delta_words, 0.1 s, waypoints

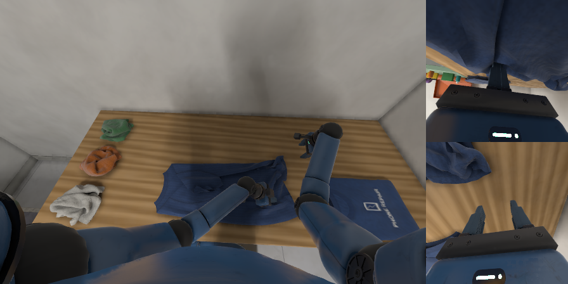R 459 738 475, 1 97 24, 8 -24 97, 57. L 288 830 254, 68 73 -3, 5 -1 100, 0. Base. Head 3 54. Camera 1651, 0 81 58, 100 0 0

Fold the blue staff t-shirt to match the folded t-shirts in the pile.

R left 17 down 3 away 3 tipnear 1 cw 1 close 3 L left 1 down 5 near 1 tipaway 0 open 1 B500500500 E500500
